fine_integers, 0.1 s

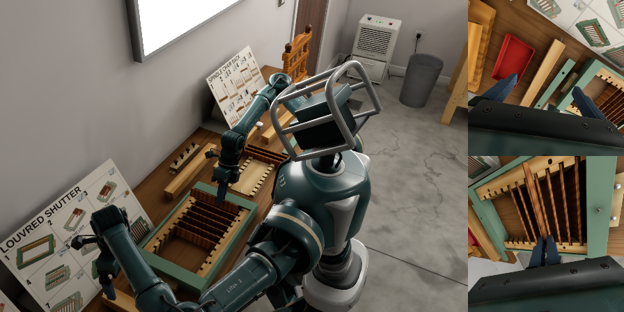R 351 -14 116, 0 38 -92, -1 -92 -38, 6. L 410 413 185, 1 0 -100, 26 -97 0, 110. Base. Camera -104 829 1075, 34 -70 -63, -89 -46 3
35051,-1371,11556,-27495,110,61,581,40989,41346,18534,31123,4143,84,11000,0,0,0

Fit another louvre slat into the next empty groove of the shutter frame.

35582,4148,11421,-26797,81,-61,0,40985,41336,18552,31114,4142,86,11000,-21,-5,0
